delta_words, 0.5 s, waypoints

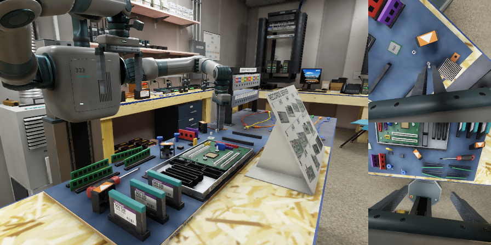R -209 69 745, 0 100 0, -63 0 -78, 128. L 180 284 1057, 0 100 0, -21 0 98, 15. Camera 325, 0 24 97, 100 0 0

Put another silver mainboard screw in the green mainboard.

R right 0 L down 7 tipaway 0 open 1
